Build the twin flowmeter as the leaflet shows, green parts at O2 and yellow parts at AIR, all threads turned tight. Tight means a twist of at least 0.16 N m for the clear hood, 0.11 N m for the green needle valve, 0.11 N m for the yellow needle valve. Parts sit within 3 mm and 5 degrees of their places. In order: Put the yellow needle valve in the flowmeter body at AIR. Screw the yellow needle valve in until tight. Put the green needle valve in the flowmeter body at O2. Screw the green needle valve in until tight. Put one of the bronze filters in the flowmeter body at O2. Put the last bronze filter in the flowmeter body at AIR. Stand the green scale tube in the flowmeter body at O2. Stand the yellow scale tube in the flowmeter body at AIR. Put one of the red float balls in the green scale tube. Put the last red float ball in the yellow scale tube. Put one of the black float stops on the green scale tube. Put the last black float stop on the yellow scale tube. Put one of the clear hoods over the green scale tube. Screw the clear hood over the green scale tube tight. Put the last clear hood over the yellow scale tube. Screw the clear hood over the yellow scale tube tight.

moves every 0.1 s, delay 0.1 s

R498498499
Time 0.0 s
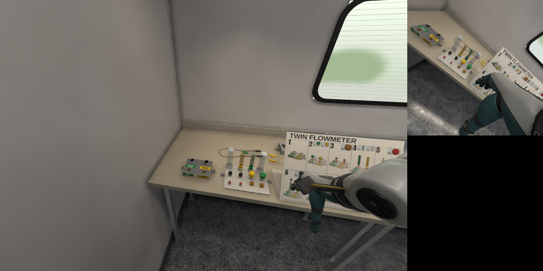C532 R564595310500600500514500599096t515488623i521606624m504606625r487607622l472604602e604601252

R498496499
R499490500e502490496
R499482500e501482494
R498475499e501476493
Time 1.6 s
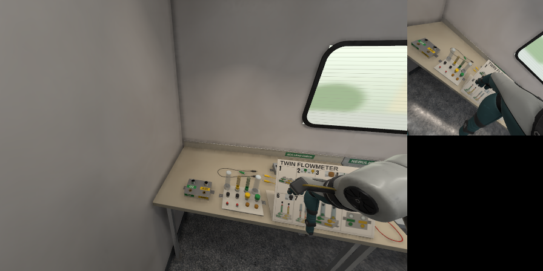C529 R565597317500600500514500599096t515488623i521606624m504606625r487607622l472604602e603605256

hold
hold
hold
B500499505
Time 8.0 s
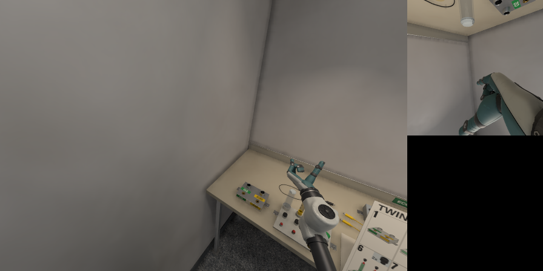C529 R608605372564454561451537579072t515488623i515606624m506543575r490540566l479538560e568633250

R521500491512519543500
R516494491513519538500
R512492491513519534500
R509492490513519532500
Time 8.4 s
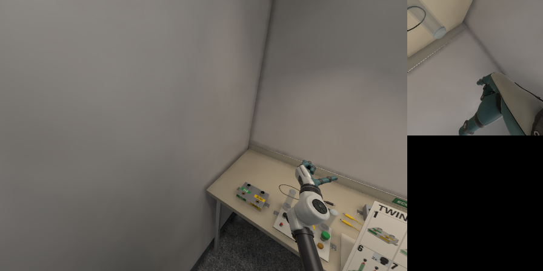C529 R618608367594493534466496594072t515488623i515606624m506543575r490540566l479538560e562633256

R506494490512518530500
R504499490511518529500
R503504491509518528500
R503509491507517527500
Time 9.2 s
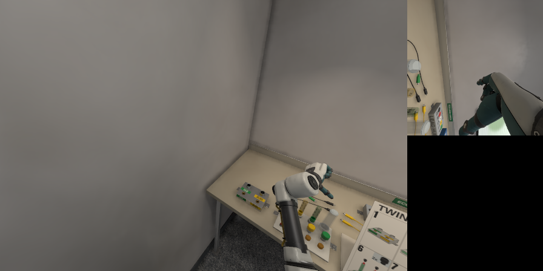C529 R621618358579561493531471591072t515488623i515606624m506543575r490540566l479538560e556627271

R496513492501515519500
R494512492500514517500
R493510492500514515500
R492508493499513513500
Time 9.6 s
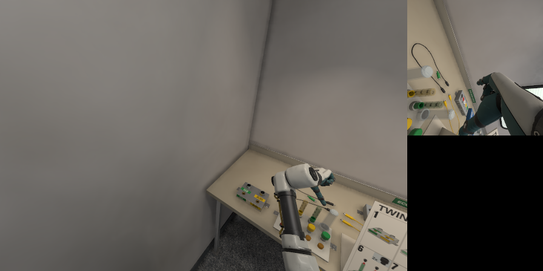C529 R618625355557579479556482581072t515488623i515606624m506543575r490540566l479538560e556623276

R491506493499512512500
R491504494499510510500
R492503494499509509500
R493502494499508508500
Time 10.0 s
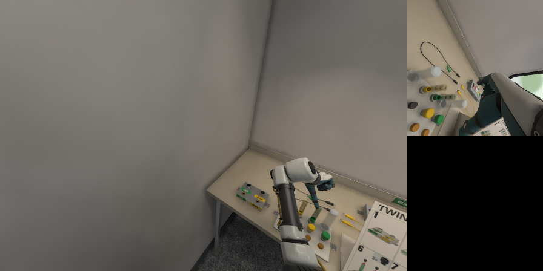C529 R615628352540587470570493571072t515488623i515606624m506543575r490540566l479538560e555619280

R494501495499507506500
R494500496499505505500
R495499497499504503500
R496499497500503502500
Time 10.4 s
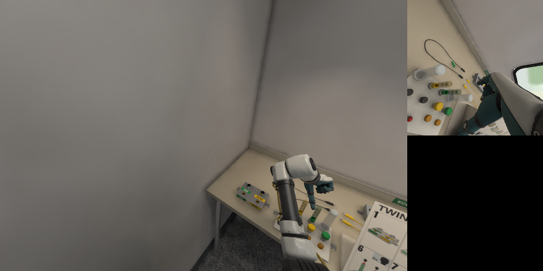C529 R612630350531589466576499565072t515488623i515606624m506543575r490540566l479538560e556617282

R497499498500501501500
hold
R499498499
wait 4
R498497499
R498496498
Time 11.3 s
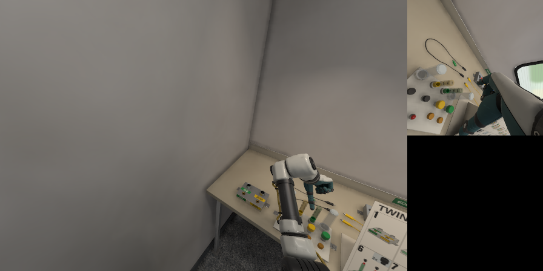C529 R612630350529589465576500565072t515488623i515606624m506543575r490540566l479538560e556617282

hold
hold
hold
R495496496501501501500t500511501i500489501
R491495492502503501500
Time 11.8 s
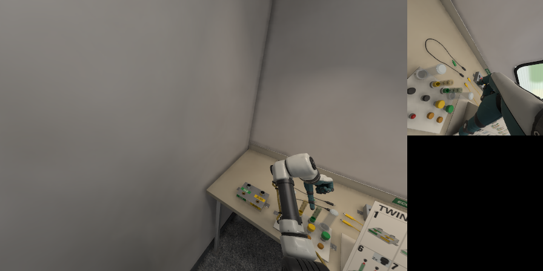C529 R611629350529589465576500565071t515488623i515605624m506543575r490540566l479538560e555618282

R484500484505506502500t500514501i500487501
R479507477508509503500t500512500i500487500
R481517475510512505500t500513500i500487500
R488526478511514506500t500513500i500488500
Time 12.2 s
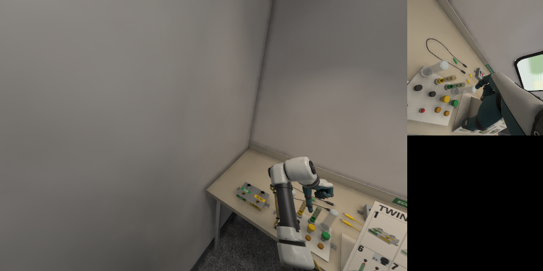C529 R605631343523593471583497556045t515505624i515586625m506543575r490540566l479538560e551624275

R501532487511514506500t500511500i500495500
R512533495512515506500t500503500i500495500
R520532502512515506500t500502500
R523530506512514505500t500498500i500499500
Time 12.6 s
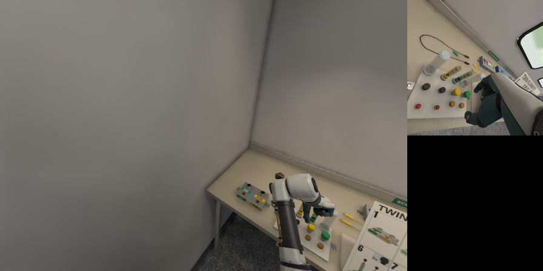C529 R606645339509598484593497537030t515516624i516577625m506543575r490540566l479538560e556629267

R522528508510512505500t500508499i500492499m500500499r500500499l500501499
R519526508509511504500t500502500i500499500m500500499l500501500
R513520506507508502500t500509499i500492499m500500499l500500499
R506513502504504501500t500498500i500503500m500500501l500500501
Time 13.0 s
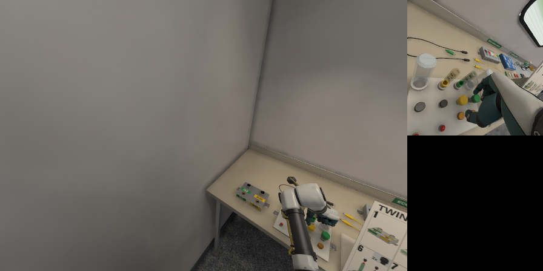C529 R615658343501600497598500520024t515520624i516573625m506543574r490540566l479539559e561628266

R501506500t500498500m500500501
Rr500500501
hold
hold
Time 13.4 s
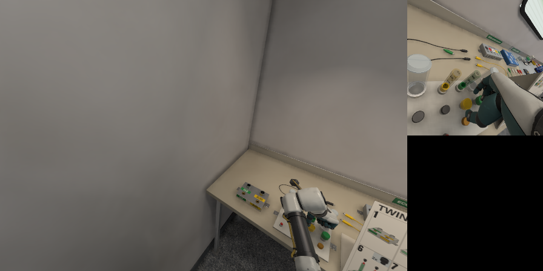C529 R616661344500600500598500518026t515518624i516575625m506543574r490540566l479539560e562628266

R498502499501501500500
R498507499
R499512499
R499512499
R499510499
